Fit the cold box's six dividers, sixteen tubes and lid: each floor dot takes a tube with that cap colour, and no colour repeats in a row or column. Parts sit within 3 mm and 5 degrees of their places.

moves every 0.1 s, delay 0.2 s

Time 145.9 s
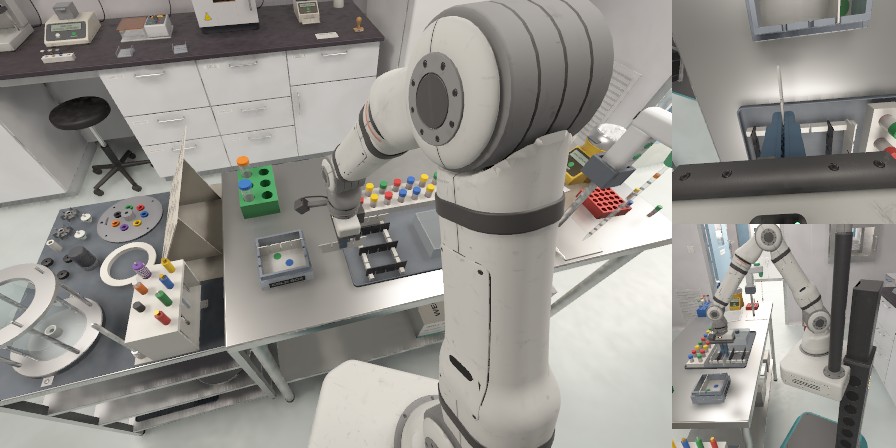C551 R495657357501600499478501598001e518529299 E513551

R444500500
R452500499
R462500499500499501500
R476499500
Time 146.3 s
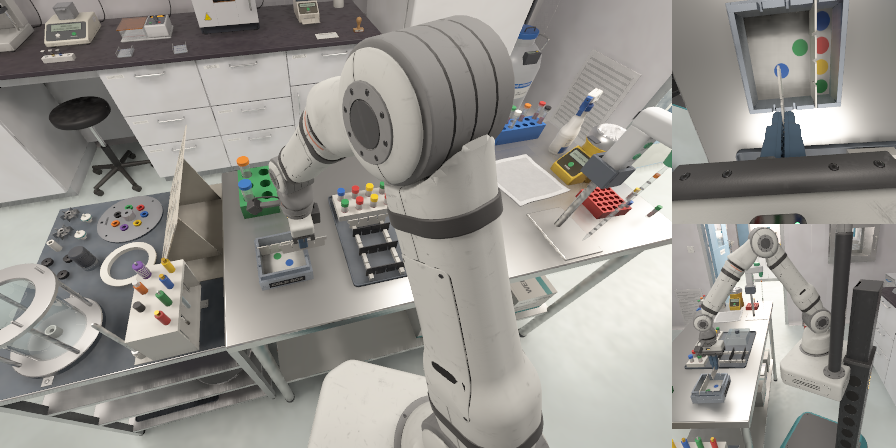C551 R469657358501600500477501597001e504534301 E513551

R487499500
hold
R499500500
hold
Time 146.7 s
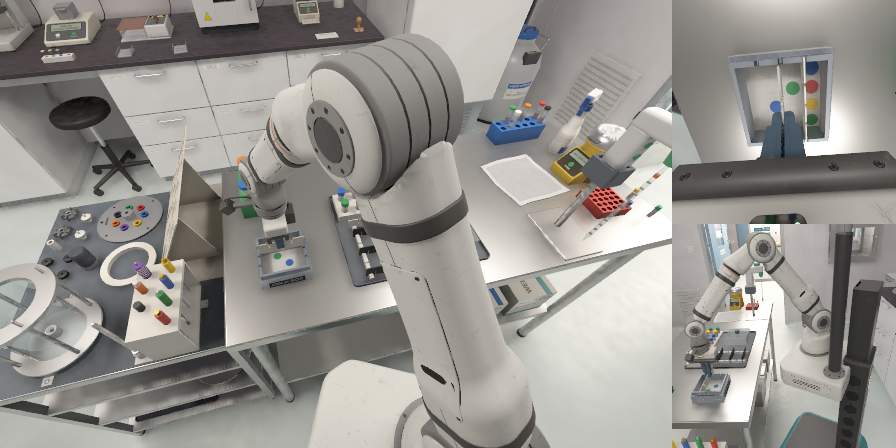C551 R460657358500600500476500597001e501536302 E513551

hold
R501503500
R501507500
R501510500
R500511500
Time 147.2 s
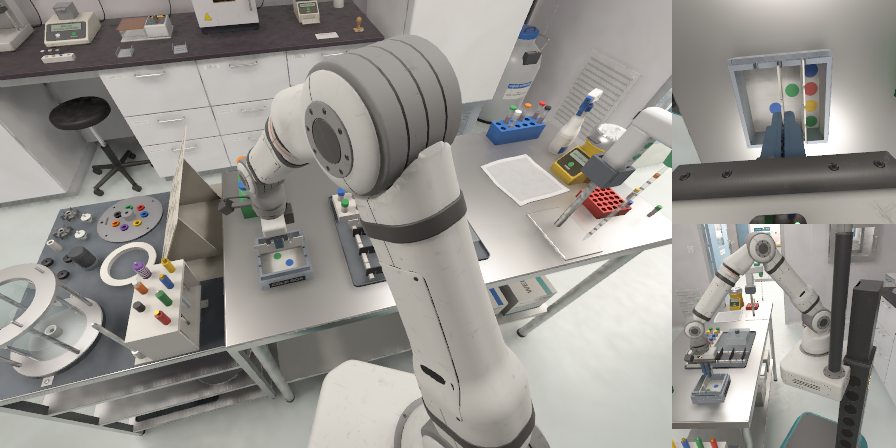C551 R460657358500600500476500597001e501536302 E513551

R500514500
R500516500
R500516500
R500514500
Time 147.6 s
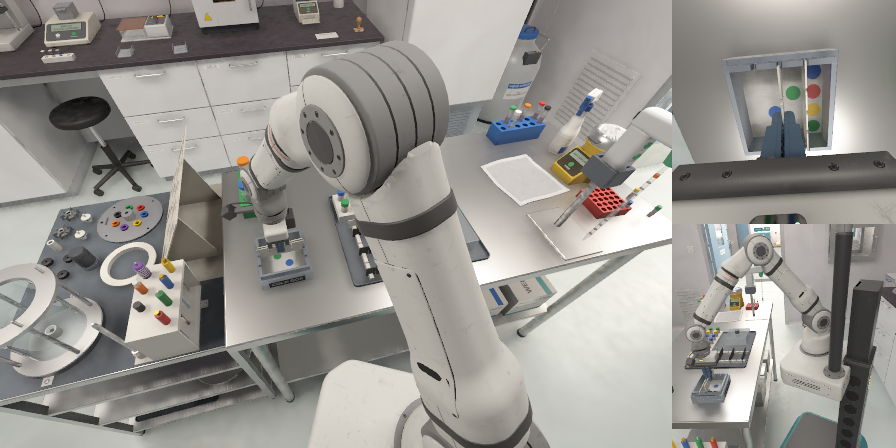C551 R460662358500600500476500597001e499538304 E513551

R500510500
R500507500
hold
hold
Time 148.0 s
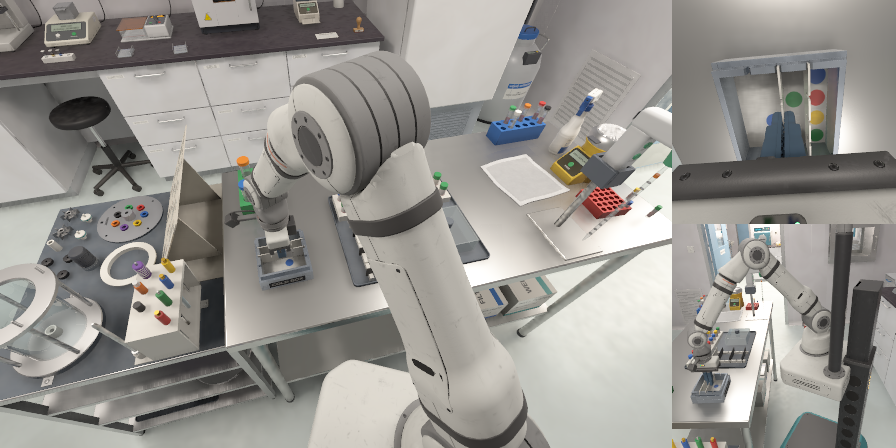C551 R460668358500600500476500597001e497541307 E513551

R500501500500500500512
hold
hold
hold
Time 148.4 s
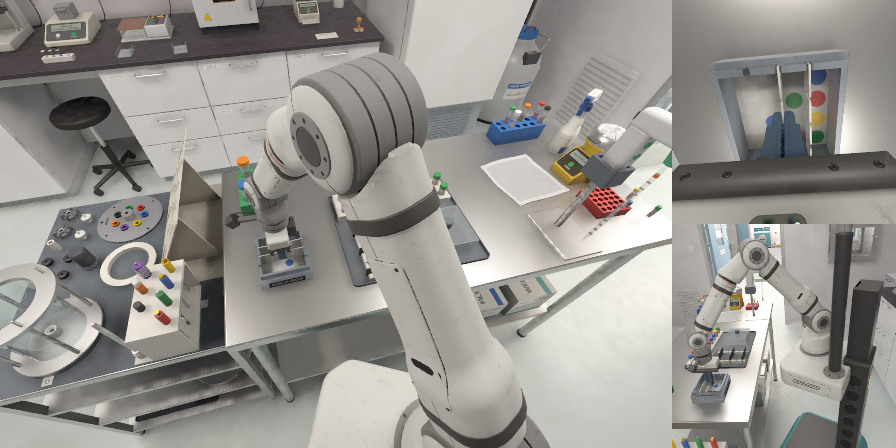C551 R460669358500600500476500597008e497541307 E513551

R500498500
R500490500
R502483501
R515480508
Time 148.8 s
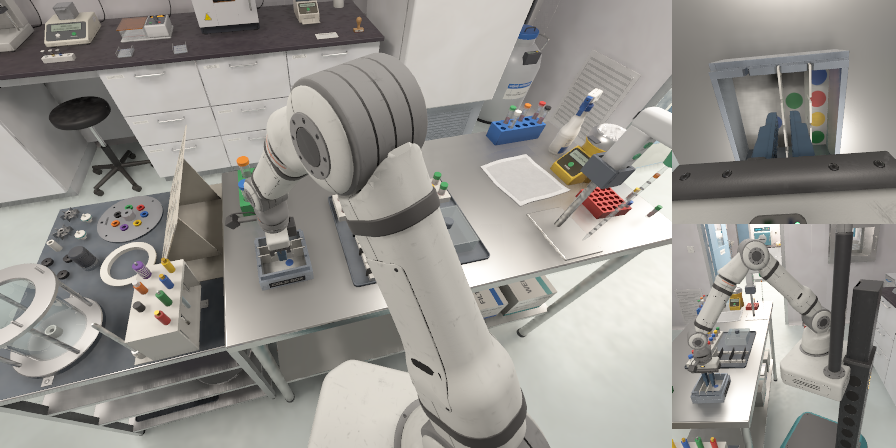C551 R460668358500600500476500597013e498541306 E513551

R530484516500501500505
R543491524
R549498527
R551502528
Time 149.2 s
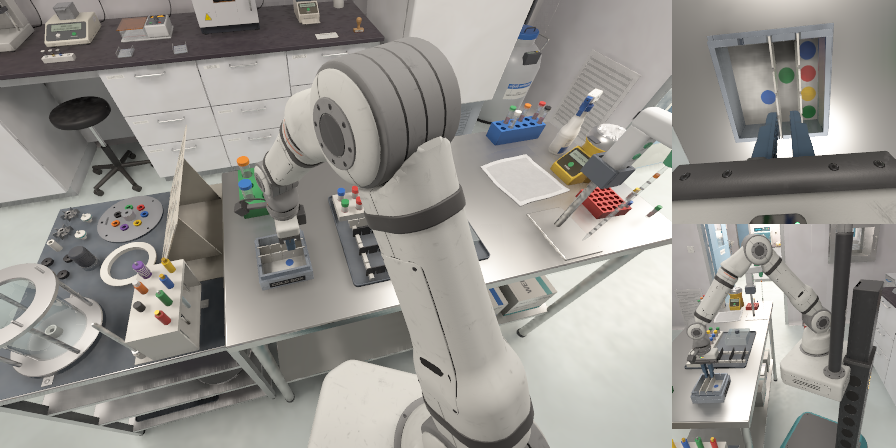C551 R471661363500600500477500597018e505537306 E513551

R552502527500501499500
R551502527
R551502528
R551502528501501500500
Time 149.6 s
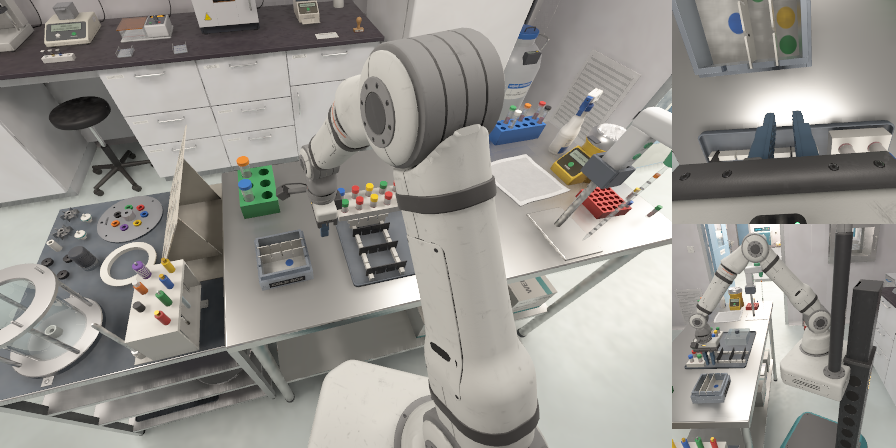C551 R492662374500600499477501597018e515538312 E513551

R550501527
R542501523
R532501518
R520501511
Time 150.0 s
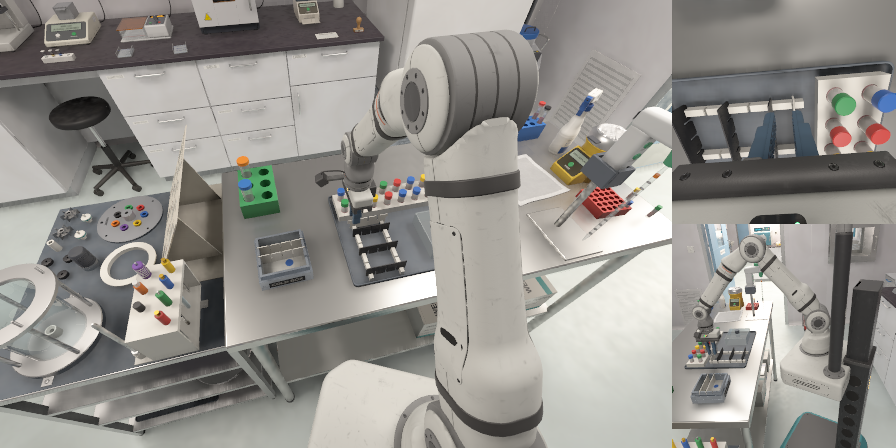C551 R512663385500600500478500598018e524540318 E513551

R511500506
R504500502
hold
hold
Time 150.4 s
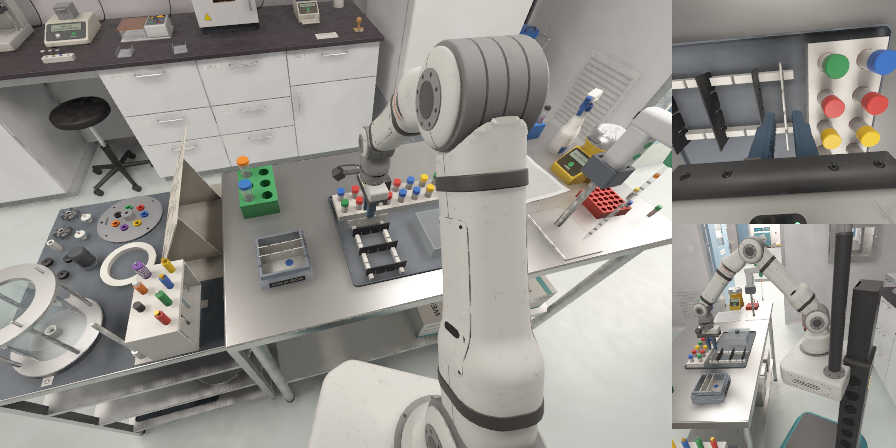C551 R518663388500600500478500598018e527541320 E513551

hold
R500505500500501500500
R500512500
R500517500
R500518500
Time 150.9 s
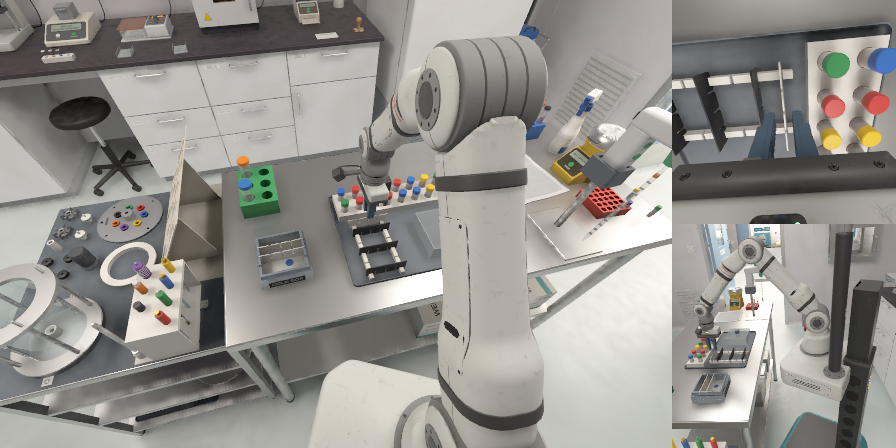C551 R518665388500600500479500598018e527542321 E513551

R500514500
R500508500500500500482
R500504500
hold
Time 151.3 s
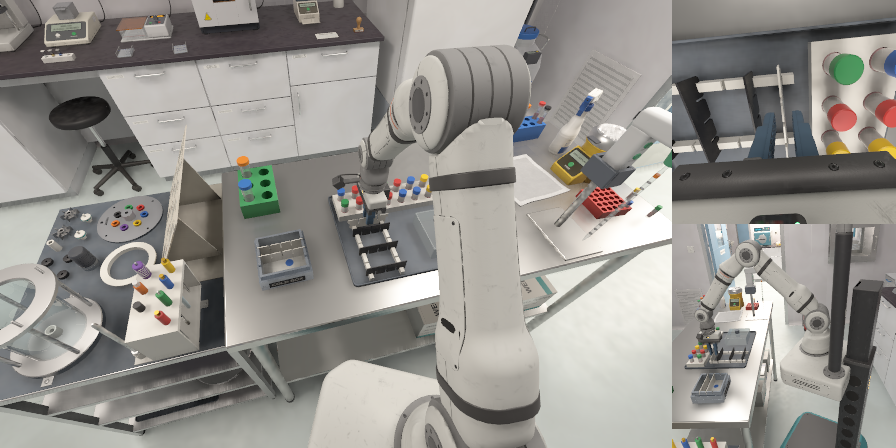C551 R518671388500600500479500598018e526545323 E513551

hold
hold
hold
hold
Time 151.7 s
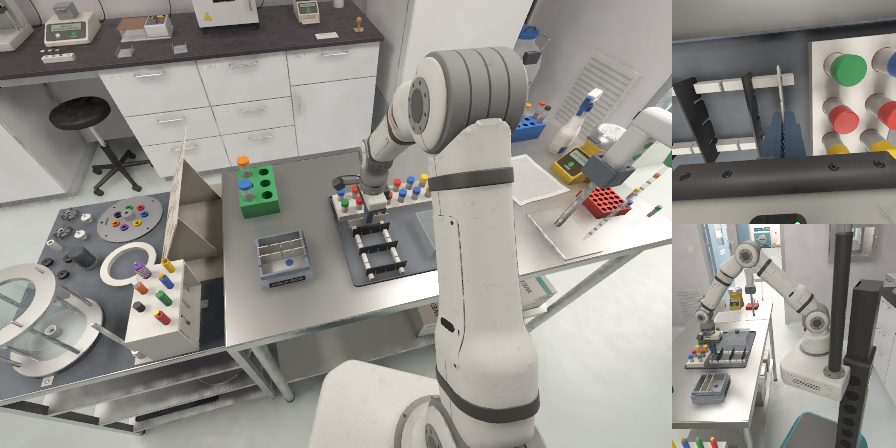C551 R518671388500600500479500598001e526545324 E513551

R500496499
R500490499
R500481500
R499474499
R491467494
R481466486
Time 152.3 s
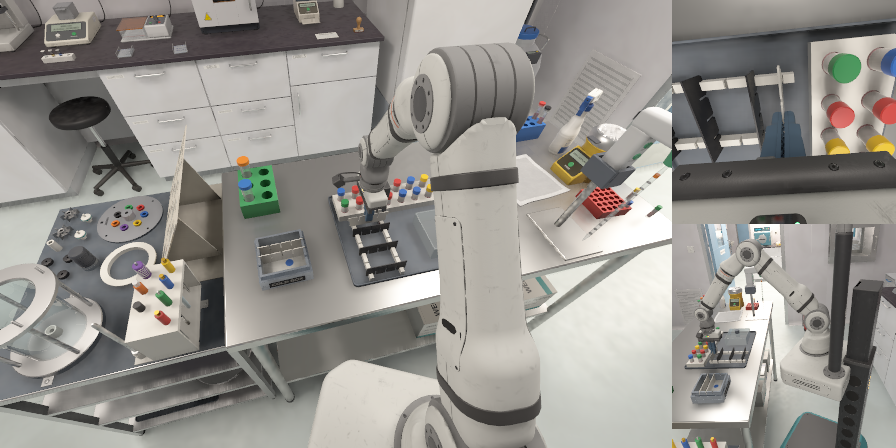C551 R518666388500600500479500598001e527542320 E513551

R468476478500499500500
R460490472
R456499470
R456501470500499500500
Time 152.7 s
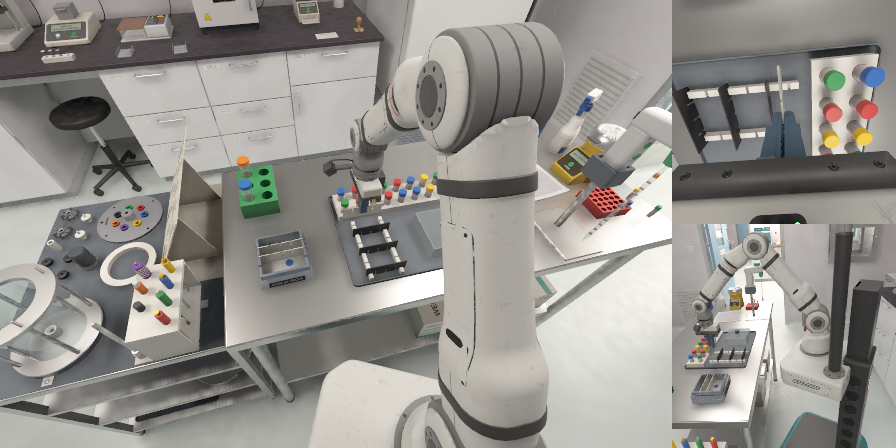C551 R510655383500600500479500598001e524536313 E513551

R456502470
R456502470
R456502470
R456502469499499501500
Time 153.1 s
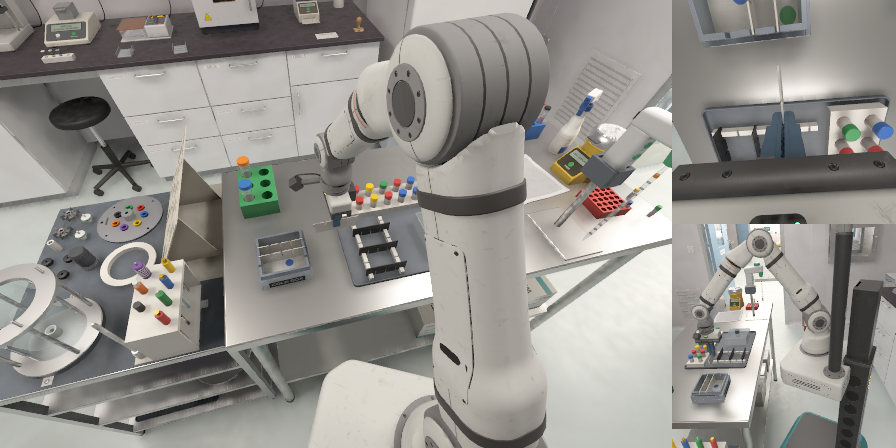C551 R492656371501600500478500597001e516534307 E513551

R456501470
R458501471
R466501476500499500500
R475501482
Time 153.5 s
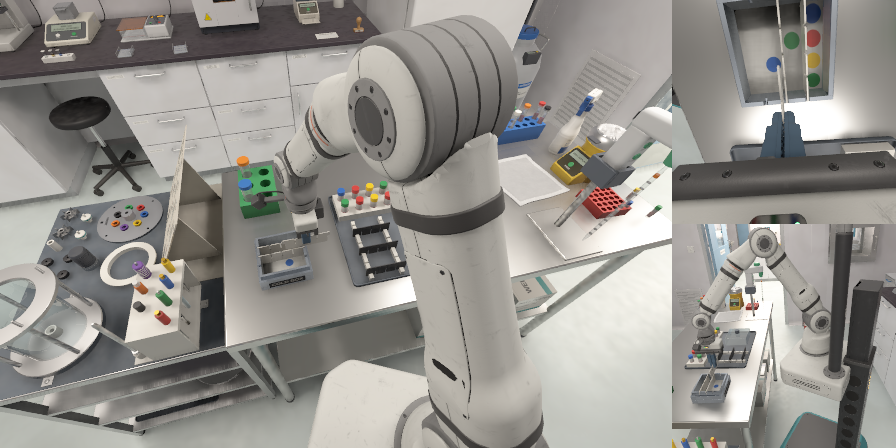C551 R474656359500600500477500597001e508533301 E513551

R485501489
R491501494
hold
hold
